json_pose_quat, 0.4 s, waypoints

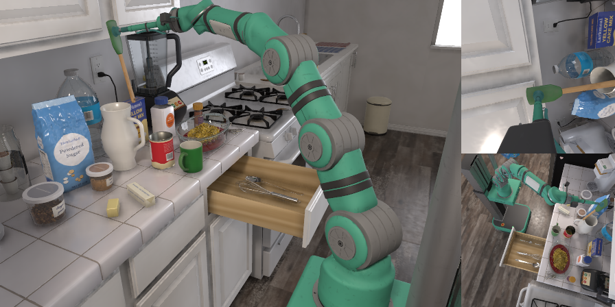R 898 -263 1410, 97 17 -15, -15 -2 -99, 0. Camera 1 684 1553, 42 -81 -42, -89 -45 -2
{"arm": {"position": [0.898, -0.263, 1.410], "rotation": [0.499, -0.581, 0.488, -0.417], "gripper": 0.000}}

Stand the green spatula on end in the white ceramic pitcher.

{"arm": {"position": [0.923, -0.252, 1.415], "rotation": [0.536, -0.547, 0.461, -0.449]}}
